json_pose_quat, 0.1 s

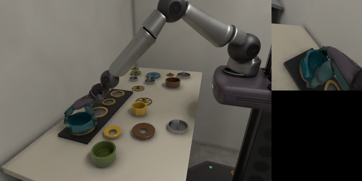R 671 338 45, 13 6 -99, 89 43 15, 96, tips 16 -12 122, 22 114 119, 4 111 124, -12 111 119, -28 104 103. Base. Camera 191 835 490, 36 -83 -42, -93 -38 -5
{"arm": {"position": [0.671, 0.338, 0.045], "rotation": [0.040, 0.530, 0.845, 0.062], "gripper": 0.096, "thumb": [0.016, -0.012, 0.122], "index": [0.022, 0.114, 0.119], "middle": [0.004, 0.111, 0.124], "ring": [-0.012, 0.111, 0.119], "little": [-0.028, 0.104, 0.103]}, "base": [0.000, 0.000, 0.000]}

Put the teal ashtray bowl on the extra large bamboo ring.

{"arm": {"position": [0.671, 0.338, 0.042], "rotation": [0.039, 0.530, 0.845, 0.060], "gripper": 0.094, "thumb": [0.011, 0.005, 0.124], "index": [0.022, 0.092, 0.125], "middle": [0.005, 0.093, 0.126], "ring": [-0.012, 0.101, 0.122]}}
